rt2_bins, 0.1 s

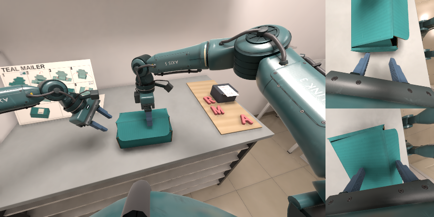R 493 -12 987, -13 -1 -99, -99 -1 13, 80. L 500 166 970, 11 -47 -88, -95 22 -24, 50. Base. Head -9 41. Camera 113 -12 1359, 74 -11 -66, -15 -99 0

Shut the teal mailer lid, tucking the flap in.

0 126 128 127 128 119 128 71 130 125 125 120 145 142 139 128 128 128 128 128
